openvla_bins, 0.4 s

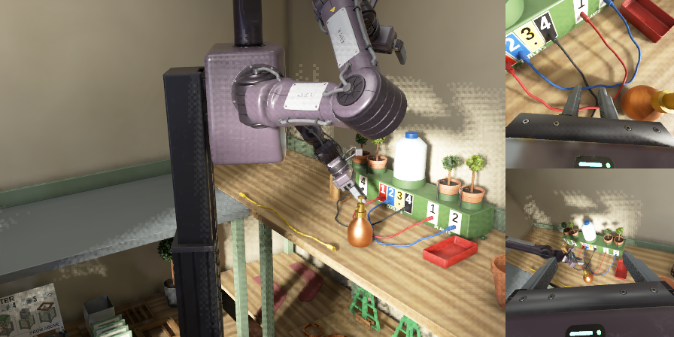R 302 -272 1211, 44 22 87, 84 24 -48, 110. L 375 105 1713, 61 78 11, -24 32 -92, 28. Base. Camera 758, -4 -95 -32

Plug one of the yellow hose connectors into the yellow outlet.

128 128 128 128 128 128 255 66 140 111 130 183 145 64 128 128 128
